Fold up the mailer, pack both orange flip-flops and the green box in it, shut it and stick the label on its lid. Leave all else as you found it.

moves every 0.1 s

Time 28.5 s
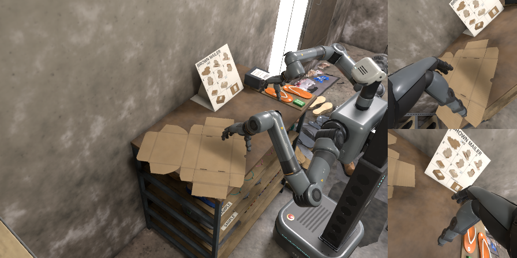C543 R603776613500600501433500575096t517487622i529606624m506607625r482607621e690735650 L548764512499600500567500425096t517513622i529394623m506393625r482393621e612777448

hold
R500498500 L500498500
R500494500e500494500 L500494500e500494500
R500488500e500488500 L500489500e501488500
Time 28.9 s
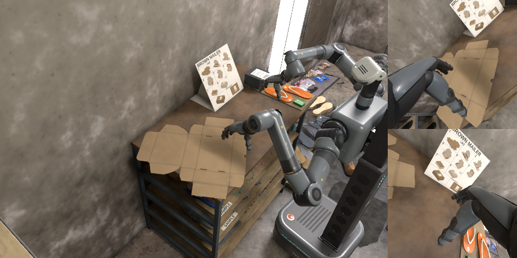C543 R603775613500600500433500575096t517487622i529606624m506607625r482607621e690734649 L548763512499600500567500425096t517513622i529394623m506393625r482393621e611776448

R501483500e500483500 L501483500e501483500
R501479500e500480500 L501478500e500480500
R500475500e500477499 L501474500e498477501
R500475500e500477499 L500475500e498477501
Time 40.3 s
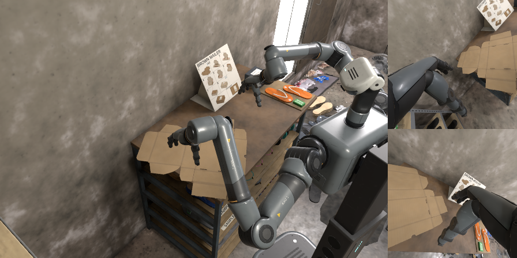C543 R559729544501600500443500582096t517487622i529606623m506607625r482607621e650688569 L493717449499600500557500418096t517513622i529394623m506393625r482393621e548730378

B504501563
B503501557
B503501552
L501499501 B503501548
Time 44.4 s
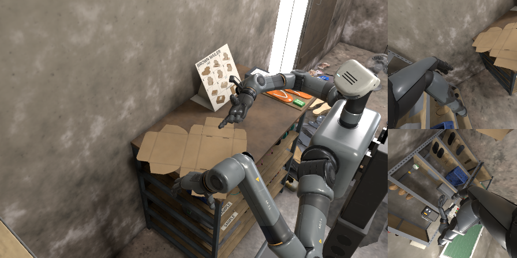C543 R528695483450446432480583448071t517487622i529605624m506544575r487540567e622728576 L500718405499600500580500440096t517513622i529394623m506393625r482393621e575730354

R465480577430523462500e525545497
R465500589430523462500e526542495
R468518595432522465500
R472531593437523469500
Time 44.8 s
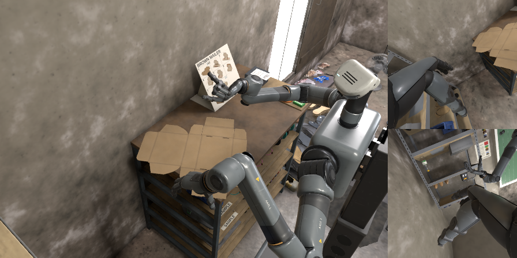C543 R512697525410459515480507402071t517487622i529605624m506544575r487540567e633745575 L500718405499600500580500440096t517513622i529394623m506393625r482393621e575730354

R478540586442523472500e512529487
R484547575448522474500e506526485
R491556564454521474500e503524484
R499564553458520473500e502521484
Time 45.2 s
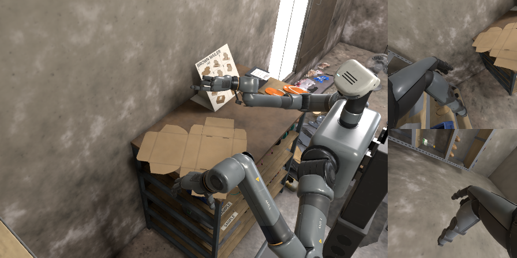C543 R506721558418524552443456431071t517487622i529605624m506544575r487540567e637755569 L500718405499600500580500440096t517513622i529394623m506393625r482393621e575730354

R508570543460519473500e503519485
R516573536463517473500e505518486
R523573530466517474500e507516488
R528570525469517475500e508514490
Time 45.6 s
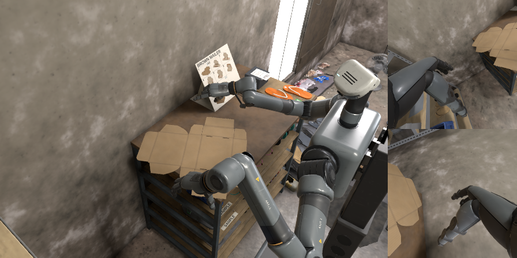C543 R515755573452577541412458476071t517487622i529605624m506544575r487540567e639763563 L500718405499600500580500440096t517513622i529394623m506393625r482393621e575730354

R532565519472515476500e509512491
R534557514476514479500e509510491
R533547509479512481500e508509492
R530539505482510484500
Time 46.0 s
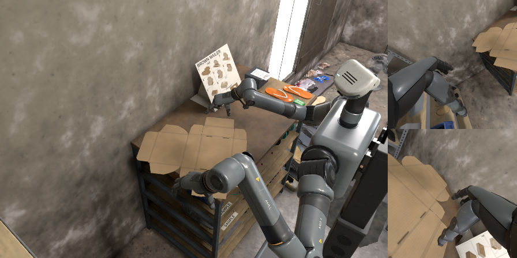C543 R531780578485598514401484505071t517487622i529605624m506544575r487540567e644768559 L500718405499600500580500440096t517513622i529394623m506393625r482393621e575730354

R525531502486508487500
R519522500490506489500
R514515500493504492500
R508508500496503496500
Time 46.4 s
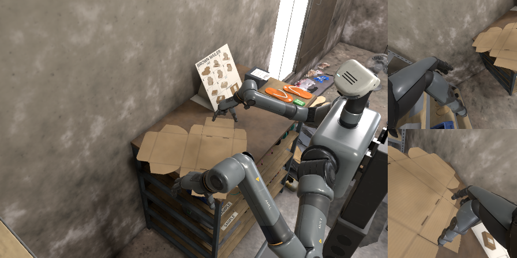C543 R539789577499600501401499515071t517487622i529605624m506544575r487540567e646770558 L500718405499600500580500440096t517513622i529394623m506393625r482393621e575730354

hold
hold
R500500500
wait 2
Le496505503
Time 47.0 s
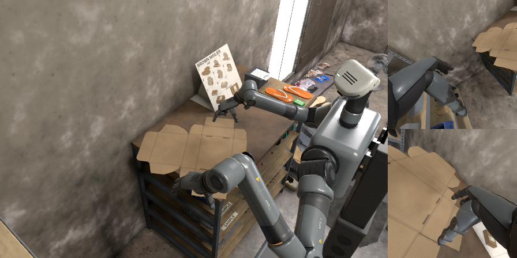C543 R539789577500600500401500516071t517487622i529605624m506544575r487540567e646770558 L500718405499600500580500440096t517513622i529394623m506393625r482393621e575730354

Le491511506
Le490513507
R499501500t500505501i499490501 L501505509500502500500e491511507
R498503501t500510502i499485502 L504514525500505500500
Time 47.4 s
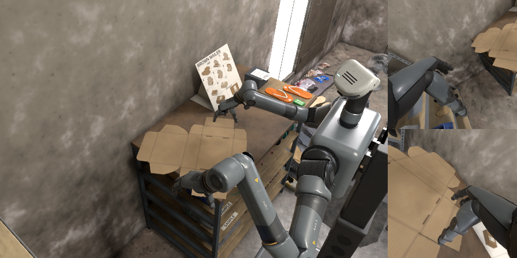C543 R539790577500600500401500516066t517490623i528599624m506544575r487540567e646770558 L501719408499600500579501438096t517513622i529394623m506393625r482393621e571735357

R498506502t500510501i499491501 L506523540500508500500
R497506502t500507500i500494500 L508529549500510500500
R497506502t500505500 L509531554500511500500
R497507501t500502500i500499500 L509532555500511500500
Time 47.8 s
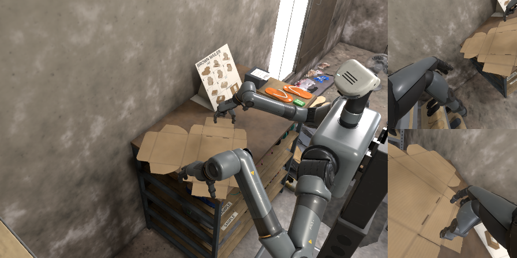C543 R538793578500600500401500516052t517499623i528590625m506544575r487540567e646770558 L504732429500600499568500427096t517513622i529394623m506393625r482393621e570737358

R497507501t500508501i500494501m500500499r500500499 L510532555501511500500
R497506501t500503500i500499500m500499500 L510532555501511500500e488488501
R498506501 L509532555501511501500
R498506502m500500501 L509532554501511501500
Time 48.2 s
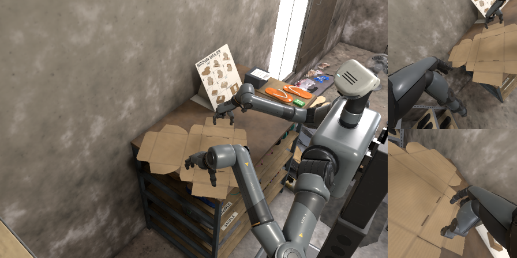C543 R537796578500600500401500516047t517503624i527589625m506543575r487540566e645770557 L509747454500600499555500417096t517513622i529394623m506393625r482393621e564732359

R497506502r500500501 L509531555501511500500
R497506502i500501500 L509531555501511500500e467477516
R497506502 L509531552501510500500e465477522
R497505501 L507529548501509500500e467501526
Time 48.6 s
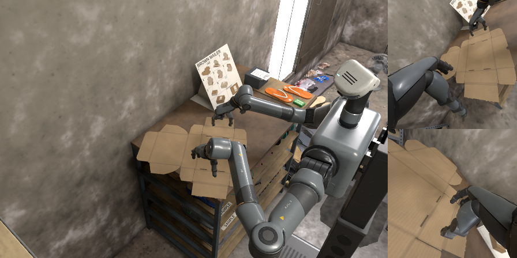C543 R535798579500600500401500516048t517503623i527590625m506544575r487540567e644770557 L513761476500600499541499409096t517513622i529394623m506393625r482393621e549721367

R498505501 L506527546501509501500e470526531
R498506501 L508528549502510501500e472537540
R497506501 L508531552501511500500e476541544
R497506502 L507532552501511500500
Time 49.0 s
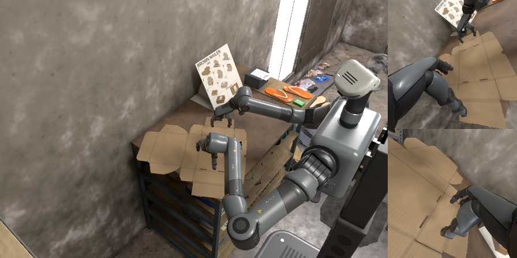C543 R534801580500600500401500516048t517503623i527590625m506544575r487540567e643770556 L516774498501600500527499404096t517513622i529394623m506393625r482393621e537735384

R497507502 L505533549501511500500
R497507501 L502533545500511501500
R498506501 L500532542500510501500
R498506501 L499532541501509500500
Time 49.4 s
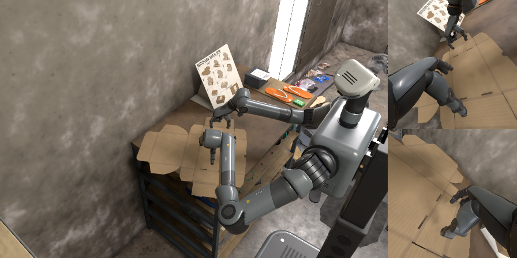C543 R533804580500600500401500516048t517503623i527590625m506544575r487540567e642770556 L517788517500600499511499401096t517513622i529394623m506393625r482393621e532747403

R497506501 L498533540501510500500
R497506501 L498533535501509501500
R497506502 L498533530501507501500
R498506501 L498530518501504500500
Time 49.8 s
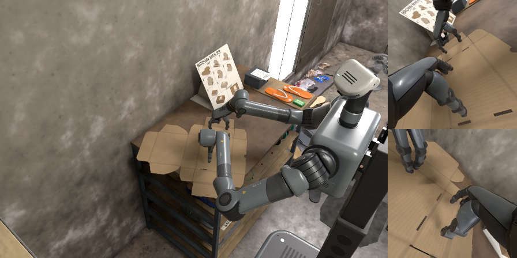C543 R532806581500600500401500516048t517503623i527590625m506544575r487540567e641770556 L517801531500600499499499400096t517513622i529394623m506393625r482393621e532752419

R498505501 L499524506
R498503500 L499514500
hold
hold
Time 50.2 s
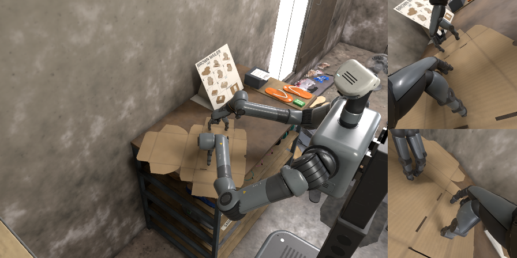C543 R531808581500600500401500516048t517503623i527590625m506544575r487540567e640770555 L516808532500600500498500400096t517513622i529394623m506393625r482393621e533755422

hold
L500501500
R500505499 L500506499
R500511499 L500511499
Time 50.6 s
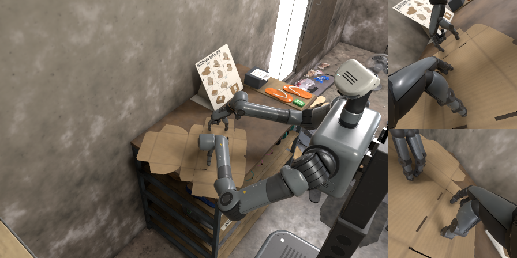C543 R531809581500600500401500516048t517503623i527590625m506544575r487540567e640770555 L516809532500600500498500400096t517513622i529394623m506393625r482393621e533755422

R500513499 L500512499
R500513500 L500513499
hold
R501512501 L500510500
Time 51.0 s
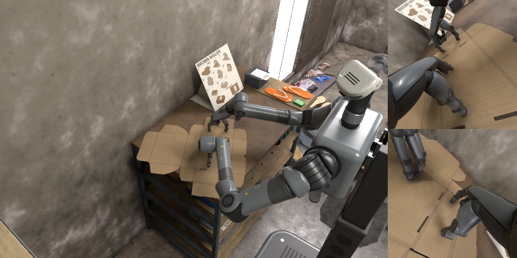C543 R531810581499600501401499516048t516502623i527590625m506544575r487540567e640770555 L516810532499600503499503400096t517513622i529394623m506393624r482393621e534756421

hold
hold
R503511500 L500509500497501499500m500500502
R508510499499502499500t501500501 L502508500497503499500
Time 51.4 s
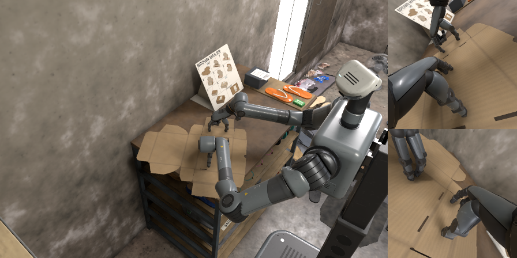C543 R531810581500600500401499516047t516504623i528591625m506544575r487540567e640771555 L516810532499600503498503400096t517513622i529394623m506393624r482393621e534756421

R513509497499505499500 L504508499496505499500
R518509495500507499500 L507508499496507499500
R521509494500508500500t503495500 L509508498497509499500
R524508494500509500500t503494500 L510507498497510499500
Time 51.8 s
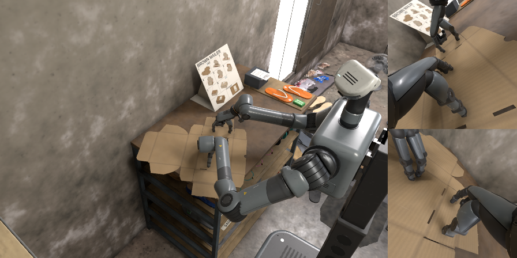C543 R538810578500600500403500526044t516507624i528591625m506544575r487540567e646774552 L518810532499600503488503401096t516513622i529394623m506390624r482393621e534755421

R526508492500509500500t503492499 L511506498496510499500
R527507491500510500500t502492499i500499500 L511507497496511499500m500504501
R528507490500511500500 L511507497497512499500m500505501
R528507489500511499500t501492499 L511507497497512499500
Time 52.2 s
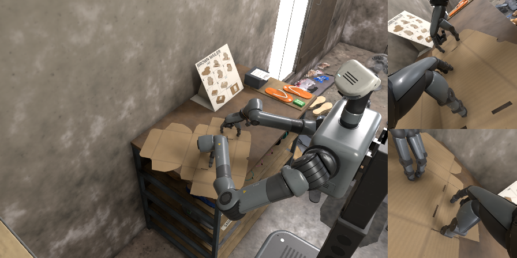C543 R549810574499600501409499541046t518505624i528591625m506544575r487540567e656779546 L522810531500600503473503404096t517513622i529394623m506390624r482393621e532754421

R526506489499510499500t500492499i500498500 L510506497497511500500m500506501
R525507489499510499500t500491499 L509506498497510500500m500506502
R523507489500509498500t499491499 L508506498497509499500m500506502
R521507490500508498500i500498501 L507506497497509500500t500498501m500506502
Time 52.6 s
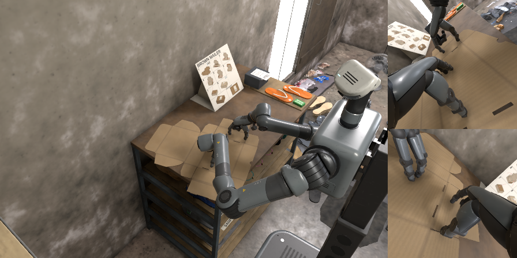C543 R559810569499600501415499553046t519505624i528591625m506544575r487540567e665782539 L526810531500600503459503409096t517514622i529394623m506391624r482393621e532753423

R519507491499507498500t498490499 L506506498497508500500
R516507493499506498500 L505506498497506500500
R512507495499504498500 L504506499497504500500m500507502
Rt497489499
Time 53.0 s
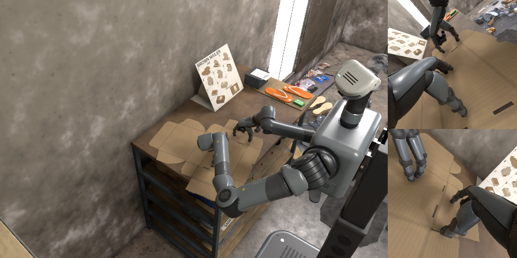C543 R563810566498600500419498559046t519505624i528590625m506544575r487540567e669783534 L528810530500600503452503412096t517513622i529394623m506392625r482393621e532752423

Rt497488498i500498500
Rt496488498
R503508500500500498500t496488498
hold
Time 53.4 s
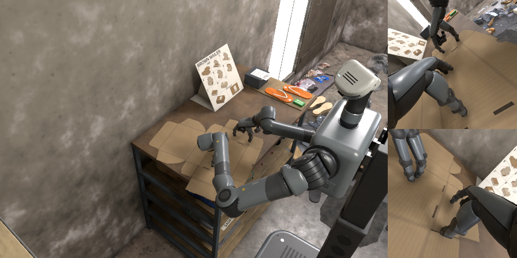C543 R563810566498600501420498560046t518504624i527590625m506544575r487540567e669783534 L528810530501600503452503412096t517513622i529394623m506392625r482393621e532752424

Rt496489498 Lm500507501
hold
Ri500499500
Rt495489498
Rt495490498 Lt500499500
R504509500 L499505498
R504510500499500498500i500499500 L500504498m500507502
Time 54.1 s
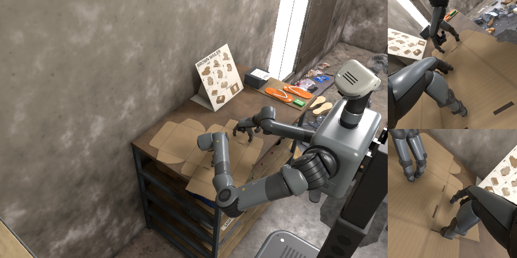C543 R563810566498600501420498560047t518504623i527590625m506544575r487540567e669783534 L528810530501600503452502412096t517513622i529394623m506392624r482393621e531752424

R507510497499501498500t495491498 L502504498
R511510494500503498500t495492498 L504504498
R514510491500505497500t496491497 L505504497t500501500
R516510489499506497500 L506504496
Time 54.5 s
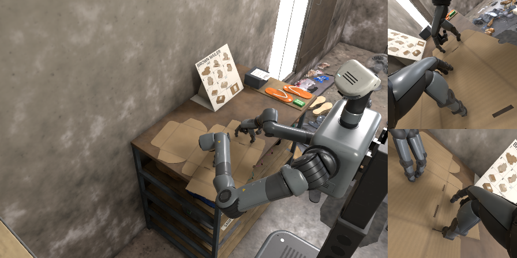C543 R567810564498600501424498565046t515506622i528592625m506544575r487540567e671784531 L530810530501600502452502412096t517513622i529394623m506394625r482393621e532753423

R517510487499507498500t498488498i500496500 L506505495
R517509487499507497500 L506505496
R514509489499505497500t499487499i500495501 L505505496
R511509491499504497500i500495501 L503505497
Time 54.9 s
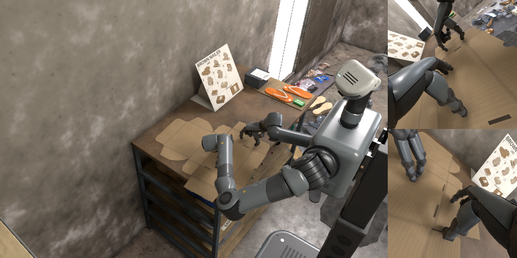C543 R572810559498600501430498572046t516505621i528591625m506544575r487540567e675785525 L534810528501600502452502413096t517513622i529394623m506395625r482393621e532753421

R508509494t499487498 L501505498m500504501
Rt499486498i500495501 Lm500503501
hold
Rt499486498i499495501 Lm500502501
R504508499t500495499i500495497 L499504500
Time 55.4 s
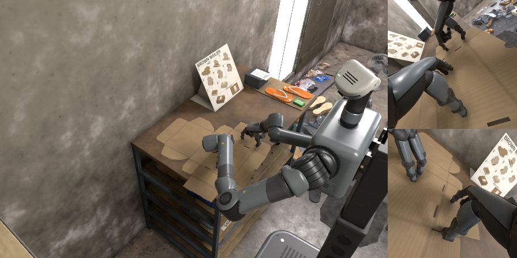C543 R572810558498600502431497572047t516504621i528590625m506544575r487540567e676785524 L534810528501600502452502413096t517513622i529394623m506395625r482393621e532753420

R504502498t501505494i500491489 L499499500
R503494497499500498500t501512486i499487484 L499495501m500501501
R502484492501496501500t500513491i499491493m500500499r500500499 L498495502
R504481485503492505500t501513496i500491500m500500497r500500497 L497497501m500497499
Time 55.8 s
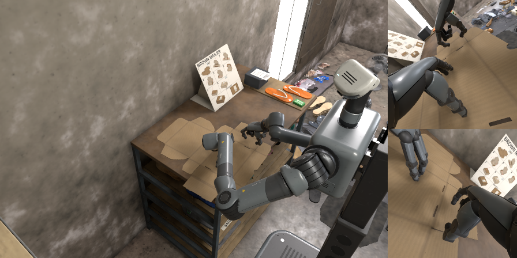C543 R573807556498600501429498571030t517514611i527578612m506544575r487540567e677785524 L533809528500600501452501412096t517513622i529394623m506396626r482393621e532752421

R507489476506486510500t500499498i500500497m500500499r500500499 L496499500
R509497467508481513500t500499500i500500498 L496499500500499500500
R510502463509479514500t500505499i500495497m500500499r500500499 L496500500
R510504463509479515500t500498498i500502498m500500501r500500501 L495500500
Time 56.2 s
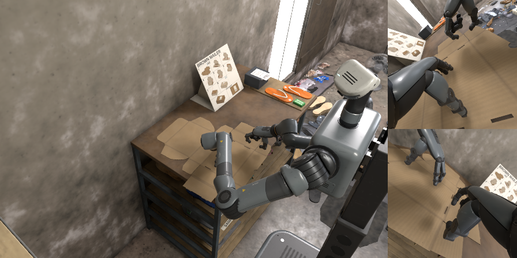C543 R576804544480597510416477549026t517517611i526575611m506544574r487540566e694779521 L532808528500600500453500412096t517513622i529394623m506393625r482393621e531752421

R511509465507482513500t500501500i500499499 L495500501
R512514469505486510500t500496498i501504499 L495500501500499500500
R511517476502492505500i500502499 L496500500
R509517485 L496500500
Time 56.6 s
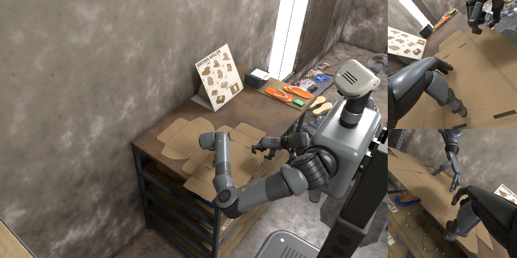C543 R581809530464592512412462528027t517516609i527576610m506544575r487540566e708771514 L530808529500600500453500412096t517513622i529394623m506393625r482393621e531752422

R505511493
hold
hold
hold
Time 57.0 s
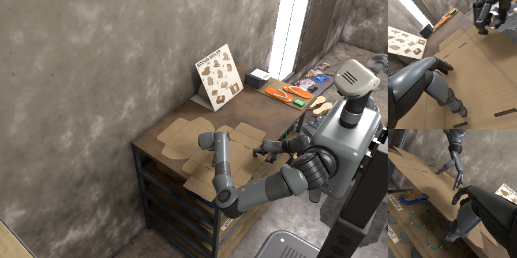C543 R582812528463592511412462528029t517516608i527577609m506544575r487540566e709770511 L529808529500600500453500411096t517513622i529394623m506393625r482393621e531752422

L500500500
L500501500
L500507500
L501514500
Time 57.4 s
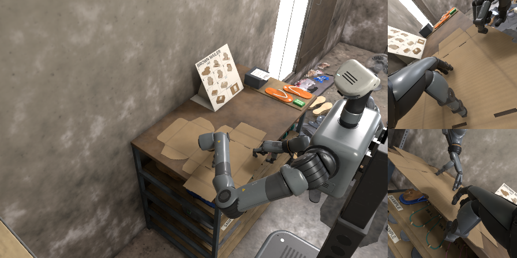C543 R582811528463592511412462528029t517516608i527577609m506544575r487540566e709770511 L529810529500600501453501411096t517513622i529394623m506394624r482393621e531752422

L501516500
L500519498m500498500
R499501501 L500520498
R498501502500499500500 Lm500497501
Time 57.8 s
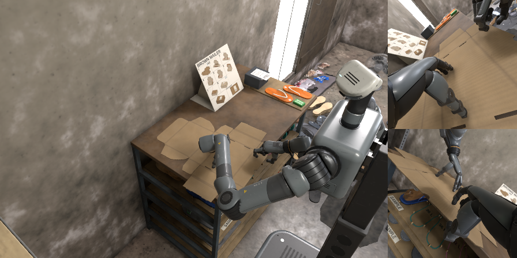C543 R582811528463592512412461528029t517515608i527577609m506544575r487540566e709770511 L529811529500600504454504411096t517515621i529394623m506395623r482393621e532753422

L499519498495500500500t500498501m500497502
Lm500496502
R498501502
Lt501497501m500495502
Lm500495502
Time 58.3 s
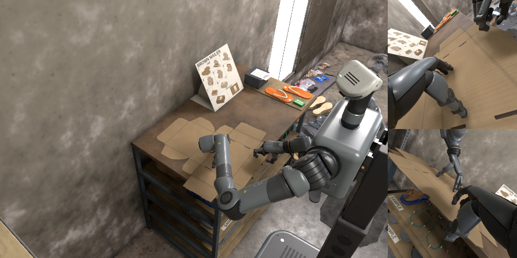C543 R582811527463592512412461527029t517515608i527577609m506544575r487540566e709770511 L529811529500600504454504412096t517514621i529394623m506395623r482393621e532753422

Lt501496501m500494502
R497503503500501501500 Lm500494502
R495510504501501504500 L500519499
R493516506502501507500 L500518499m500494502
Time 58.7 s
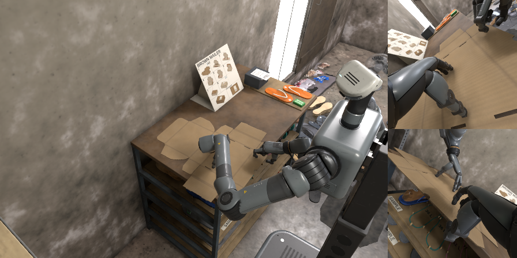C543 R582813528460591513413458527029t517515608i527577609m506544575r487540566e709770508 L529810529500600505453504412096t517514621i529394623m506394625r482393621e532753422

R489514509501501506500e491506484 Lm500493501
R485506512500500501500e489509510 Lt501496502
R485493512497500492500e489509546 Lm500493500
R487483510494501484500
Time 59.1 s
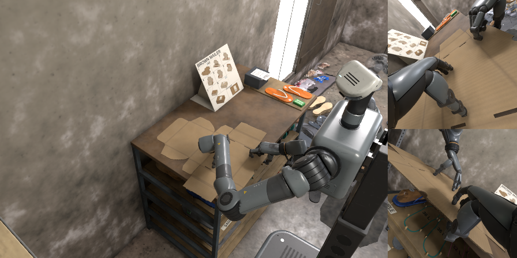C543 R577814531460591513414458528029t517515608i527577609m506544575r487540566e704774512 L529810529500600505453505412096t517513622i529394623m506394626r482393621e532753421

R486478511493501479500
R482477513492501477500 Lm500494500
R477478514493501480500t500502498 Lm500496500
R474481517495501484500t500503498 Lt499497500
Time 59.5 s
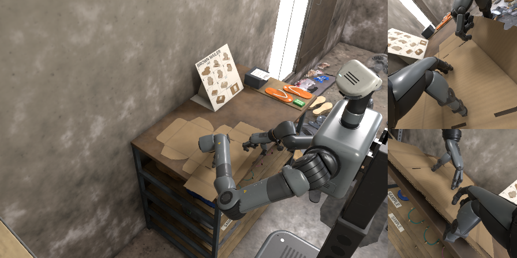C543 R572806536489599504406488533031t517514609i527577609m506544575r487540566e687779534 L529810529500600504454504411096t518512622i529394623m506390625r482393621e532753422

R472488520496502490500 Lm500497500
R471494521497503494500t500503498 Lm500498500
R473500520499503498500 Lm500499500
R475505518501502502500t500503498 Lt499495501
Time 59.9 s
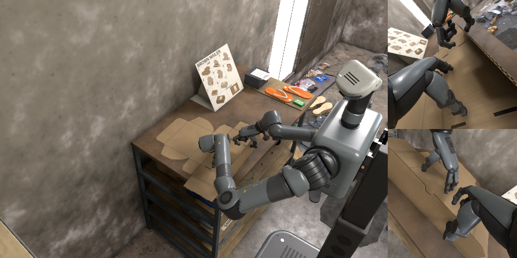C543 R562803543499600500407499537029t518515608i527577609m506544575r487540566e670781540 L529810529499600504454503411096t517512621i529394623m506389624r482393621e532753422

R479510517502502505500 Lm500501501
R482513515502501506500 Lt500494501m500502501
R486515512501500505500t499501499
R488517510501500503500 Lt500495501m500504502
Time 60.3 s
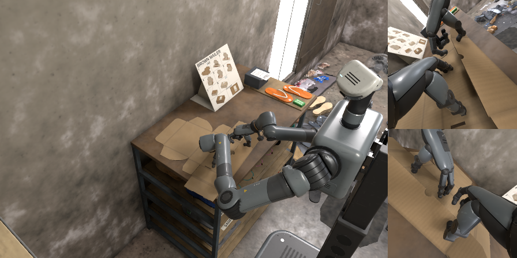C543 R555805548492600503408491538028t517516607i527577609m506544575r487540566e668781540 L529811529499600503455502411096t516511622i529394623m506387623r482393621e532753422

R490517507500500502500 Lt501496501m500507502
R493513505500500500500 L501519499t502496501m500508503
R499508501498500496500 L500520499m500509503
R505500496496499493500 Lt503496501m500510503
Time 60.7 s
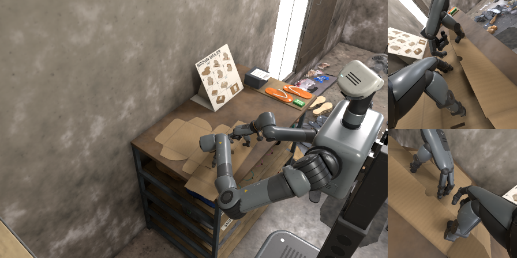C543 R555806548492600504408491538027t517517607i527577609m506544575r487540566e667781540 L529811529499600503454502411096t515512621i529394623m506388623r482393621e532753423

R513494490497499494500t501500500e504499502 Lt503495501m500510503
R520490486498499496500e513499500 Lt503495501m500511503
R522488485499494498500t501499501 Lm500512503
R519487487500488499500t500498501 L500518497m500513504
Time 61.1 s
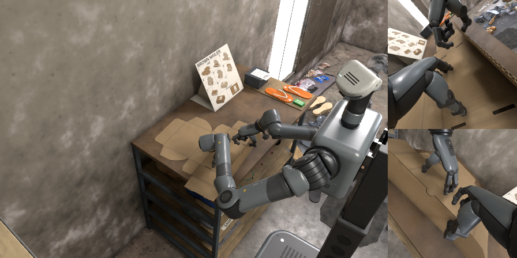C543 R563801542500600500406500533027t517517607i527577609m506544575r487540566e671781541 L529811530499600503453502412096t517512621i529394623m506388623r482393621e532753423

R514487491500485500500 Lm500514504
R509487494499485500500 Lm500515504
R504492497499490499500
Lm500516503
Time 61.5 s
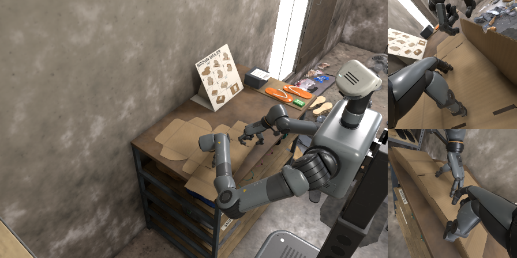C543 R569795538500600500401500514028t517516608i527577609m506544575r487540566e676778545 L529810530500600503453503412096t517513621i529394623m506389624r482393621e532753423

Lm500516503
Lm500517503
Lm500517503
Lm500518503
R497502502
R496503503 Lm500519504
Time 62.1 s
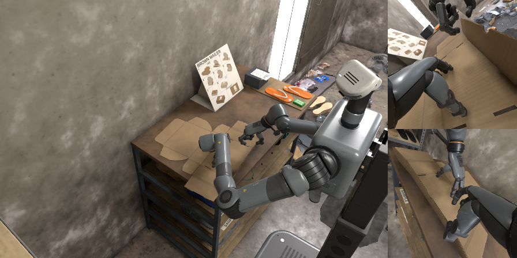C543 R568796538500600500401500514028t517516608i527577609m506544575r487540566e676778545 L529810530500600504453503412096t517513621i529394623m506390624r482393621e532753423

R496503503
R497502503 Lm500520504
Lm500520503
hold
Lm500520503
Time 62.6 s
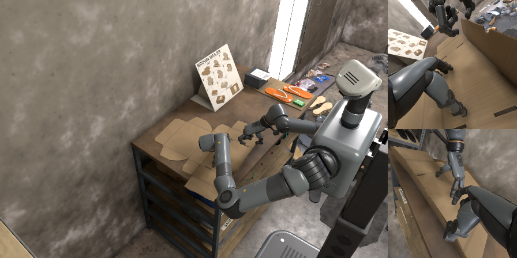C543 R568796539500600500401500514028t517516608i527577609m506544575r487540566e675778545 L529810530500600504453503412096t517513621i529394623m506391624r482393621e532753423

Lm500521503
hold
hold
hold
Lm500521502
Lm500522502
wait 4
Lt501494501m500522502
hold
hold
Lt500494502
hold
Lm500521503
